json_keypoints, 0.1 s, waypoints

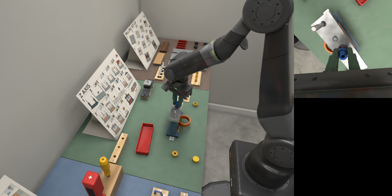R 438 -209 154, 0 0 -100, 86 -50 0, 18. Base. Camera 382 483 811, 21 -71 -67, -96 -27 -2
{"arm": {"points": [438.0, -209.3, 273.9, 421.2, -199.6, 153.9, 454.5, -218.9, 153.8]}, "base": [0.0, 0.0, 0.000]}

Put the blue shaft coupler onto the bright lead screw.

{"arm": {"points": [437.8, -209.2, 264.8, 429.3, -204.2, 144.8, 446.8, -214.3, 144.8]}, "base": [-0.2, -0.1, -0.001]}
